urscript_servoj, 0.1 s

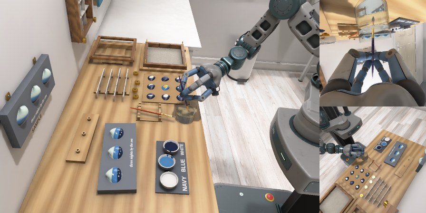R joints 113 -77 52 116 -70 -9 -109, 482 -124 122, 74 61 -29, -19 59 78, 11, tips 0 -15 157, 15 0 157, 0 16 156, -16 0 156. Torso joints 574. Base. Camera 563 621 670, 1 -77 -64, -99 -7 8
servoj([1.9734, -1.3371, 0.9003, 2.0161, -1.2276, -0.1571, -1.8976])
rq_move(237)
set_thumb([0.000, -0.015, 0.157])
set_index([0.015, 0.000, 0.157])
set_middle([0.000, 0.016, 0.156])
set_ring([-0.016, 0.000, 0.156])
set_torso([0.574])
set_base([0.000, 0.000, 0.0000])

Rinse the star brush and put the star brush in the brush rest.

servoj([1.9539, -1.3831, 0.8846, 2.0584, -1.2139, -0.2248, -1.9007])
rq_move(255)
set_thumb([0.000, -0.011, 0.155])
set_index([0.009, -0.002, 0.154])
set_middle([-0.001, 0.011, 0.155])
set_ring([-0.010, -0.002, 0.154])
set_base([0.000, 0.000, 0.0001])
